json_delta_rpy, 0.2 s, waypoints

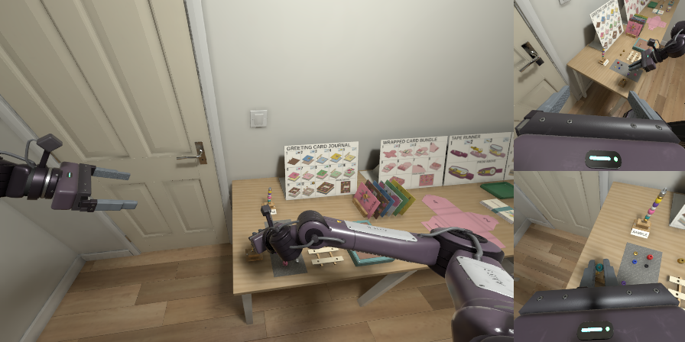R 475 -64 164, 61 25 -75, 38 -92 0, 14. L 497 277 419, 39 -68 -62, -88 -47 -5, 110. Base. Camera 140 -11 735, 77 -11 -63, -14 -99 0

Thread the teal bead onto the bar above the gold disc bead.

{"right": {"position": {"x": 0.6, "y": 15.4, "z": 0.5}, "rotation": {"roll": 0.0, "pitch": 0.5, "yaw": 1.0}, "grip": 0.00}, "left": {"position": {"x": 0.2, "y": 0.6, "z": -0.1}, "rotation": {"roll": 0.0, "pitch": -0.1, "yaw": 0.0}}, "base": {"forward": 0.1, "left": -0.1, "turn_left": 0.0}}
